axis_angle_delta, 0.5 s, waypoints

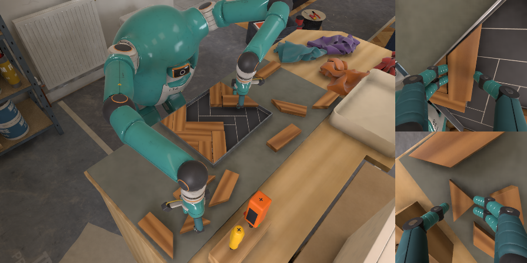R 649 -419 52, 0 0 -100, -91 41 0, 44, tips 0 -31 145, 12 31 146, -12 30 146. L 412 78 52, -19 18 -96, 69 -67 -26, 44, tips 0 31 145, 12 -30 147, -12 -30 147. Base. Camera 898 -661 841, -46 47 -76, 71 71 1

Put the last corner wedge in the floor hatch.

right position: 0.0 0.0 -1.5; rotation: 0.43 -0.64 0.64 0.1; gripper: 4.5; thumb: 0.0 -0.1 0.0; index: 0.0 0.0 0.1; middle: 0.0 0.0 0.1
left position: -0.5 0.2 -0.6; gripper: 2.9; thumb: 0.0 -1.4 -0.3; index: 0.0 1.0 -0.3; middle: 0.0 1.0 -0.3
base: 0.0 0.0 0.0
